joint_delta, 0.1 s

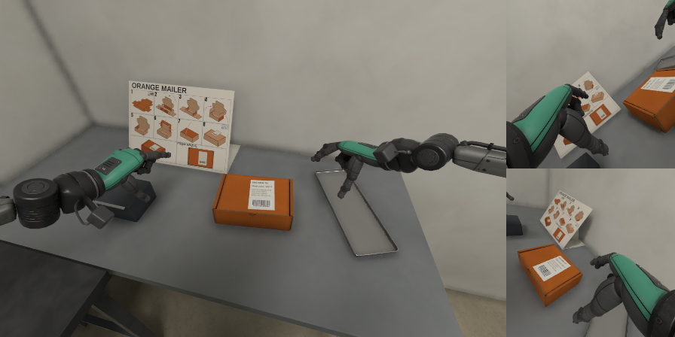R joints 98 75 -112 111 90 -22 19, 496 -214 1039, 8 39 -92, 93 31 21, 96, tips 15 -12 123, 24 106 124, 6 107 126, -10 40 66, -21 39 60. L joints 94 82 -116 121 156 12 -75, 498 215 1051, 50 -28 -82, -71 40 -57, 72, tips 15 12 123, 15 -105 124, 6 -44 74, -10 -40 66, -21 -39 59. Torso joints 359. Base. Head -2 40. Camera 96 -5 1425, 75 -3 -67, -4 -100 0

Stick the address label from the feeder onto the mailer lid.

R500499500500499497501500t500500500i500500500m500500500l500500500 L500500500500500500500501t500500500i500500500m500500500r500500500l500500500 B500500500 E500500
